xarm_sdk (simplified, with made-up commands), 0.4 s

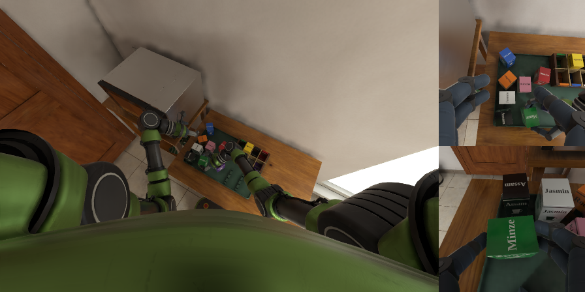R 389 132 92, 16 70 -69, 97 -23 0, 56, tips 0 -37 145, 12 36 146, -12 36 146. L 483 187 325, 52 -27 -81, -46 -89 1, 58, tips 0 38 146, 12 -37 146, -12 -37 146. Base. Head 5 66. Camera 93 6 1017, 40 3 -91, 9 -100 0
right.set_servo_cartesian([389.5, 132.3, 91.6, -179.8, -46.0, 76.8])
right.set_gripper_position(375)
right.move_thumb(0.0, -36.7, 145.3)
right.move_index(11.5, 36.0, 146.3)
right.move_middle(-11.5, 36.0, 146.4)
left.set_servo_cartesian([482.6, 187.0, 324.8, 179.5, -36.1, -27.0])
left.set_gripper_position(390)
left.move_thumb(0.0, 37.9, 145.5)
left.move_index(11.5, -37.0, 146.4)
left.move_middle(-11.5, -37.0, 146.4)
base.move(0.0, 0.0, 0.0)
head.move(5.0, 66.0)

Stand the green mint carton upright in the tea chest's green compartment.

right.set_servo_cartesian([413.6, 90.8, 165.4, -179.7, -45.8, 74.4])
right.set_gripper_position(274)
right.move_thumb(0.0, -31.6, 144.6)
right.move_index(11.5, 32.0, 145.6)
right.move_middle(-11.5, 30.9, 145.7)
left.set_servo_cartesian([482.0, 186.7, 325.1, 179.6, -36.1, -27.0])
left.set_gripper_position(391)
left.move_thumb(0.0, 37.9, 145.7)
left.move_index(11.5, -36.6, 146.7)
left.move_middle(-11.5, -36.6, 146.7)
